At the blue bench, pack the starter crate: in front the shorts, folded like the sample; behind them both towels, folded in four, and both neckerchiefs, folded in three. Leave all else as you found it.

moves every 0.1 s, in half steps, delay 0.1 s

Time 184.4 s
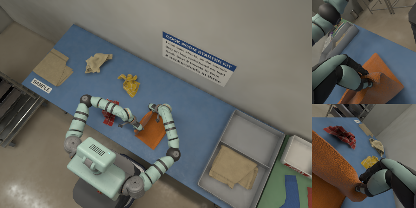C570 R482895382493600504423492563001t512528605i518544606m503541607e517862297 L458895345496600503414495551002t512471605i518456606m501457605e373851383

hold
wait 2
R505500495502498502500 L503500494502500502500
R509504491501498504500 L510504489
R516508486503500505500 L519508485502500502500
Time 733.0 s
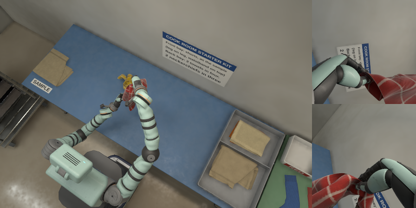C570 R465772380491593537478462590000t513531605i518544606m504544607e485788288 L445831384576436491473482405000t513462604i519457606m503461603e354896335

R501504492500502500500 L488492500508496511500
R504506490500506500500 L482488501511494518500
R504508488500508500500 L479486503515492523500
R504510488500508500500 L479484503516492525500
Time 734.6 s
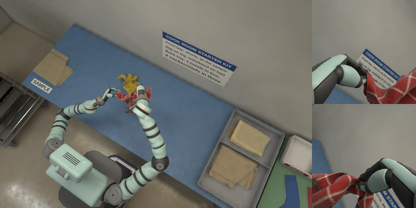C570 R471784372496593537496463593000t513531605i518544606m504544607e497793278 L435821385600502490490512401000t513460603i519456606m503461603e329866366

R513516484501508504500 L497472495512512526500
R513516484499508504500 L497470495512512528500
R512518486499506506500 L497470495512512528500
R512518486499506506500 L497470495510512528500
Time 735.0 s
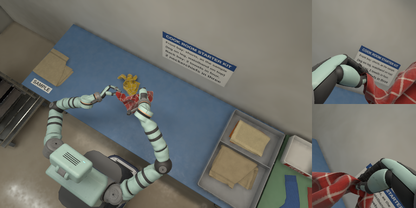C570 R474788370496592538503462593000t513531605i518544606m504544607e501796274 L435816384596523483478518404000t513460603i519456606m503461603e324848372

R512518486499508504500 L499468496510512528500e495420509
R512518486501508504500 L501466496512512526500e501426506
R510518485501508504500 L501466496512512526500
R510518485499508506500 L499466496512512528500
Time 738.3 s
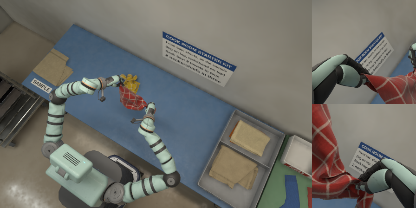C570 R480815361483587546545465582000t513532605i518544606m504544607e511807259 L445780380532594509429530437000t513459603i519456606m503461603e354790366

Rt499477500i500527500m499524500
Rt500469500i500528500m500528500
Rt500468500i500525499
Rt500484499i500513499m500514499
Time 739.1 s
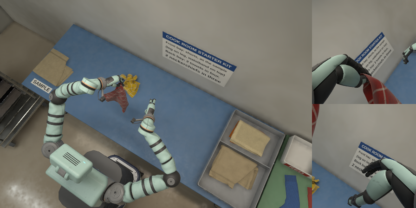C570 R480815361483587546545465582062t513502605i518577605m503576605e511807259 L445780380532594509429530437000t513459603i519456606m503461603e354790366

hold
hold
hold
hold
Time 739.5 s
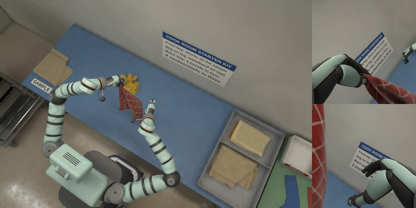C570 R480815361483587546545465582062t512502605i518577605m504576605e511807259 L445780380532594509429530437000t513459603i519456606m503461603e354790366

hold
hold
hold
hold
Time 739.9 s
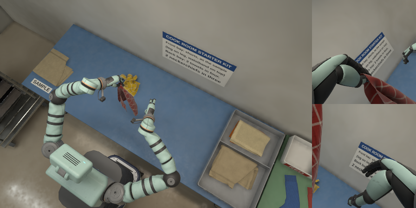C570 R480815361483587546545465582062t512502605i518577605m504576605e511807259 L445780380532594509429530437000t513459603i519456606m503461603e354790366

hold
hold
hold
hold
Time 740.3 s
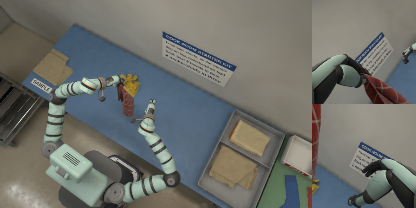C570 R480815361483587546545465582062t512502605i518577605m504576605e511807259 L445780380532594509429530437000t513459603i519456606m503461603e354790366

hold
hold
hold
R498498498
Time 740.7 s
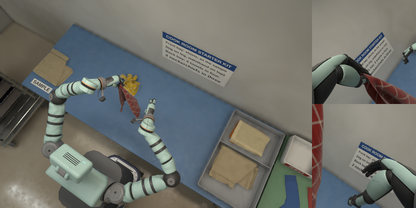C570 R480815361483587546545465582062t512502605i518577605m504576605e511807259 L445780380532594509429530437000t513459603i519456606m503461603e354790366

R508500489501502506500
R519504481502502512500
R531510470501502520500
R538514463500502528500
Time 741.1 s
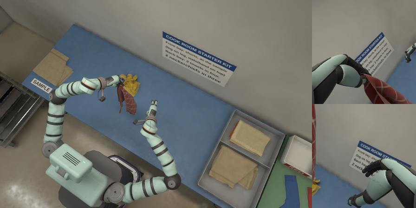C570 R483816359478586547548468582062t513502605i518577605m504576605e513808256 L444780380532594509429530437000t513459603i519456606m503461603e354790366

R534516467501504531500
R526518474502504529500
R515522482506504527500 L496496499
R508524487510508526500
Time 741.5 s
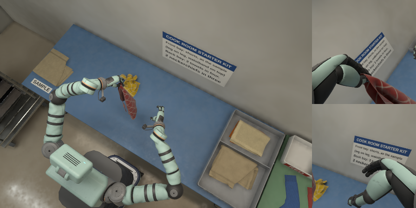C570 R490820352460578549556479580062t513502605i518577605m504576605e515812245 L445780380532594509429530437000t513459603i519456606m503461603e354790366

R504526488512510526500
R500528486512510526500
R499528484512510524500
R497530483512508524500
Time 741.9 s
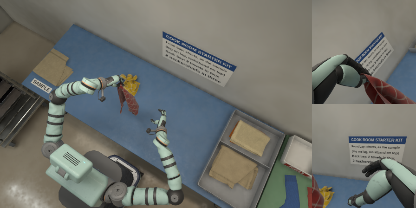C570 R491826350450564558566484574062t513502605i518577605m504576605e516817238 L445780380532594509429530437000t513459603i519456606m503461603e354790366

R494534485514508526500e500522474
R492536485514508526500
R490536484512508526500
R488536486510510524500
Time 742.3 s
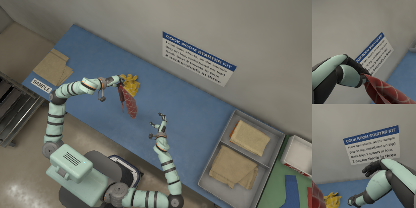C570 R490834347443547568573491568062t513502605i518577605m504576605e516822231 L445780380532594509429530437000t513459603i519456606m503461603e354790366

R488530488509508520500
R489520490508504515500
R493510495
R496502497502502502500
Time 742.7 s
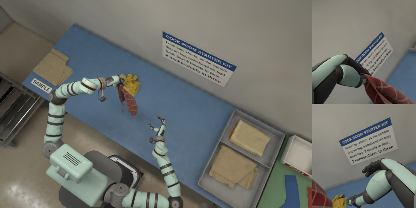C570 R488840345440534573577497564062t513502605i518577605m504576605e516832227 L445780380532594509429530437000t513459603i519456606m503461603e354790366

hold
hold
hold
hold
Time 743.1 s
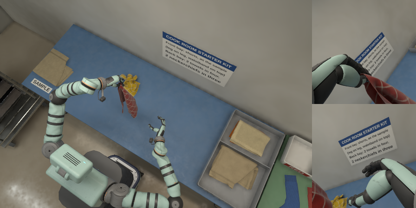C570 R488840345441534573577497564062t513502605i518577605m504576605e516833227 L445780380532594509429530437000t513459603i519456606m503461603e354790366

R496496499
hold
hold
hold
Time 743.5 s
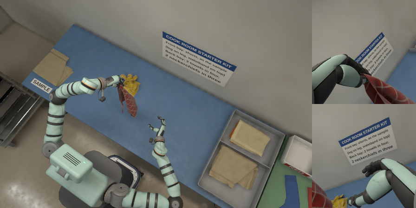C570 R488840345441534573577497564062t513502605i518577605m504576605e516833227 L445780380532594509429530437000t513459603i519456606m503461603e354790366

hold
hold
hold
hold
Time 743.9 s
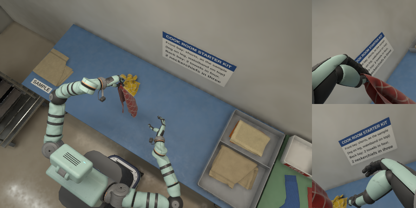C570 R488840345441534573577497564062t513502605i518577605m504576605e516833227 L445780380532594509429530437000t513459603i519456606m503461603e354790366

hold
hold
hold
hold
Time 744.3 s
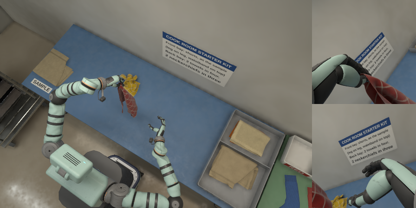C570 R488840345441534573577497564062t513502605i518577605m504576605e516833227 L445780380532594509429530437000t513459603i519456606m503461603e354790366

hold
hold
hold
hold
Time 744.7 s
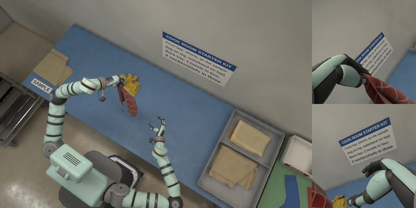C570 R488840345441534573577497564062t513502605i518577605m504576605e516833227 L445780380532594509429530437000t513459603i519456606m503461603e354790366

hold
hold
hold
hold
hold
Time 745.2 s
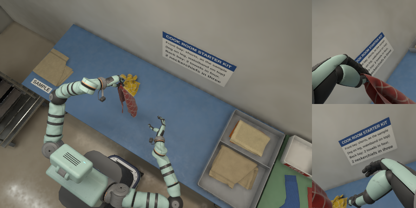C570 R488840345441534573577497564062t513502605i518577605m504576605e516833227 L445780380532594509429530437000t513459603i519456606m503461603e354790366

hold
R490494502502500500500t500505500i500495500m500495500 L499498504500498500500
R481492507506502501500 L503498509500496500500
R472492514510506500500t500505500m500495500 L506496515500492500500
R465490517512508502500t500501500i499500500m500499500 L509496520502490500500
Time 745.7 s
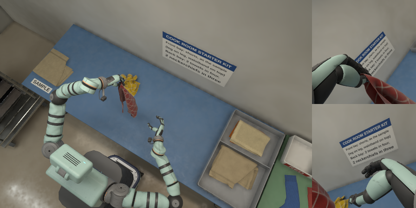C570 R486839346442531575578495562055t513505605i518573605m504572605e516835229 L446780381532594509430530435000t513459603i519456606m503461603e355790366

R463488516514508502500t500510500i500494500m500497500 L509498520502490500500
R461488516516506502500t500502500i500498500m500499500 L509498520500490500500
R461488516514506502500t500508500i500495500m500497500 L509496520500490500500
R461488518514508502500t500498500i500501500m499500500 L509496520500490500500
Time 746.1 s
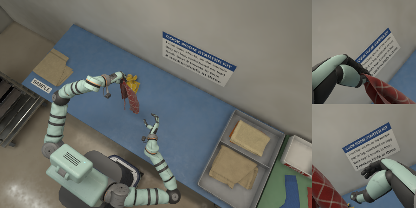C570 R478837351445522581581491557046t513511605i518569605m504570605e514848237 L448780386531594512435530430000t513459603i519456606m503461603e359789365

R461490518514508502500m499500500e468576552 L509496520500490498500
R461490516514506502500m500501500e457584552 L509496522502490498500
R461488516514506502500e452578551 L511498520502490500500
R463490516514508502500e452562549 L511498520500490500500
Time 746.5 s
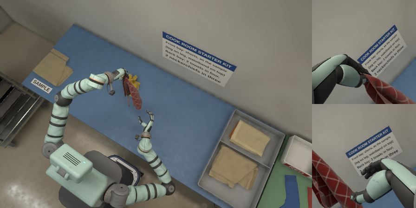C570 R469835355450512586585486551048t513509605i518570605m503570605e505868250 L452780392530594515441530425000t513459603i519456606m503461603e364788363

R463488516516508502500 L509496520500490500500
R463490516514508502500e448550545 L509496518500490500500
R468492513510506502500e452544537 L508496513502492500500
R476492508508504501500e462532524 L504496511
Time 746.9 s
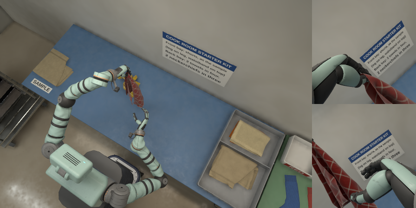C570 R463833359455503589588483545048t513509605i518570605m503570605e497876258 L454780396528595516446530421000t513459603i519455606m503461603e368787361

R487494504e480516511 L501496504500498498500
R494496499502500500500 L498496500500498498500
L496498497
hold
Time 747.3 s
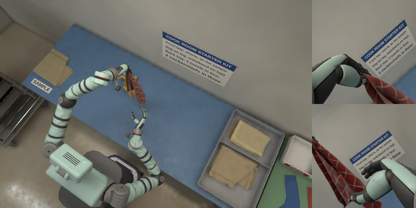C570 R461832360456500590588482544048t513509605i518570605m503570605e492881261 L455779398529594517448530420000t513459603i519455606m503461603e369787360

hold
hold
R500498500
hold
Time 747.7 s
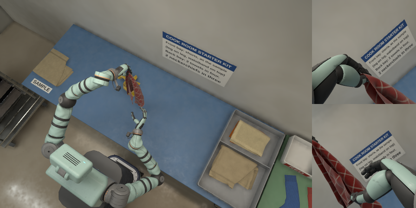C570 R461832360456500590588483544048t513509605i518570605m503570605e492881261 L455780398529594517448530420000t513459603i519455606m503461603e369787360

hold
hold
hold
hold
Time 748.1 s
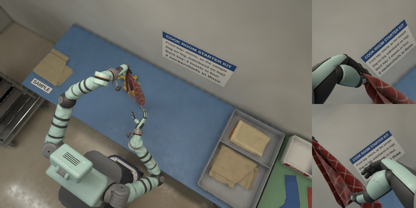C570 R461832360456500590588482544048t513509605i518570605m503570605e492881261 L455780398529594517448530420000t513459603i519455606m503461603e369787360

hold
hold
hold
hold
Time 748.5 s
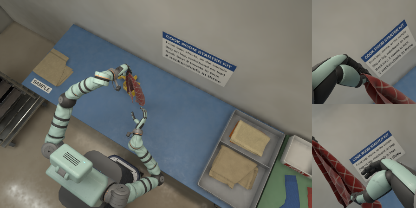C570 R461832360456500590588482544048t513509605i518570605m503570605e492881261 L455780398529594517448530420000t513459603i519455606m503461603e369787360

hold
hold
hold
hold
